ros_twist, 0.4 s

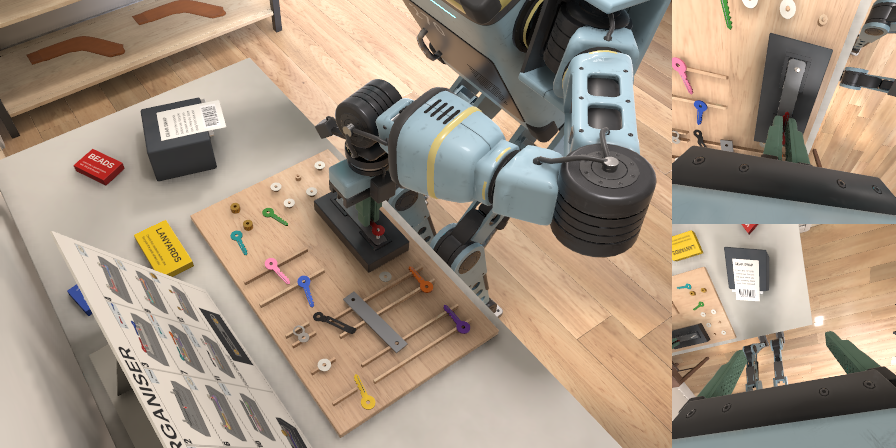R 438 -249 339, 0 0 -100, 0 -100 0, 110. L 417 198 70, 0 0 -100, -100 0 0, 6. Base. Camera 800 732 860, -33 -54 -78, -84 55 -3

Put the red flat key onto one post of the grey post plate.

right_twist: {linear: {x: 0.000, y: 0.000, z: 0.000}, angular: {x: 0.00, y: 0.00, z: 0.00}}
right_gripper: {position: 0.110}
left_twist: {linear: {x: 0.000, y: 0.000, z: -0.041}, angular: {x: 0.00, y: 0.00, z: 0.00}}
left_gripper: {position: 0.000}
cmd_vel: {linear: {x: 0.000, y: 0.000}, angular: {z: 0.000}}
